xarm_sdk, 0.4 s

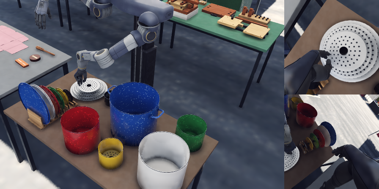R 403 -403 521, -12 -8 -99, 81 57 -14, 96, tips 15 -12 123, 21 106 124, 4 106 125, -13 107 122, -28 104 102. L 322 -147 113, 7 50 -86, -5 86 50, 28, tips 23 -76 100, 23 -119 118, 4 -119 123, -10 -38 59, -21 -37 54. Base. Camera 1188 1210 1345, -57 -52 -64, -71 71 5
right.set_servo_cartesian([402.9, -402.9, 521.3, -171.7, 0.0, 124.9])
right.set_gripper_position(850)
right.move_thumb(14.9, -12.0, 123.1)
right.move_index(21.1, 105.6, 124.2)
right.move_middle(4.0, 106.3, 125.3)
right.move_ring(-12.5, 106.7, 121.6)
right.move_little(-28.1, 104.4, 102.2)
left.set_servo_cartesian([322.2, -146.6, 112.8, 149.8, 5.0, -179.5])
left.set_gripper_position(248)
left.move_thumb(23.4, -75.7, 100.1)
left.move_index(22.6, -118.9, 118.1)
left.move_middle(4.3, -118.6, 123.3)
left.move_ring(-9.9, -37.7, 59.1)
left.move_little(-21.0, -37.5, 54.0)
base.move(0.0, 0.0, 0.0)

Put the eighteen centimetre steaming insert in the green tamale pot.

right.set_servo_cartesian([400.4, -404.9, 521.4, -171.8, 0.0, 124.9])
left.set_servo_cartesian([320.3, -147.5, 113.4, 149.7, 5.3, -179.6])
left.set_gripper_position(249)
left.move_thumb(23.2, -76.5, 99.9)
left.move_index(23.4, -118.7, 118.3)
left.move_middle(3.9, -118.7, 123.2)
left.move_ring(-10.1, -38.2, 58.8)
left.move_little(-20.4, -37.5, 54.2)
base.move(-78.0, -35.2, 7.3)
